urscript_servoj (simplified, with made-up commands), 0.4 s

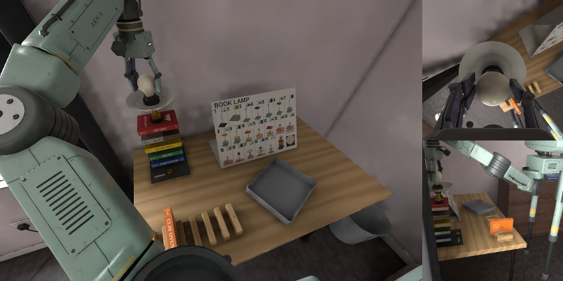R joints -37 114 72 67 -107 -115 -6, 781 -1 380, 0 0 -100, -52 -85 0, 68. Torso joints 608. Base. Head -20 44. Camera 233 -27 622, 68 -24 -70, -33 -94 0
servoj([-0.6429, 1.9905, 1.2515, 1.1613, -1.8667, -2.0109, -0.1042])
rq_move(110)
set_torso([0.608])
set_base([0.000, 0.000, 0.0000])
set_head([-0.3404, 0.7694])

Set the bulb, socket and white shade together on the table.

servoj([-0.6399, 1.9850, 1.2472, 1.1616, -1.8592, -2.0167, 0.7817])
set_torso([0.610])
set_head([-0.3403, 0.7683])
